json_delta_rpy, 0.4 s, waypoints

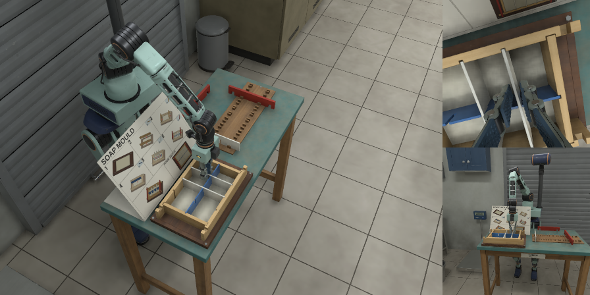R 508 -54 69, -1 -1 -100, -15 99 -1, 17. Base. Camera 1171 -824 1395, -40 52 -76, 80 60 -1

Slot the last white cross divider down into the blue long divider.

{"arm": {"position": {"x": -0.4, "y": 0.4, "z": 17.2}, "rotation": {"roll": 0.0, "pitch": -0.1, "yaw": 0.1}}, "base": {"forward": 0.0, "left": 0.2, "turn_left": 0.0}}
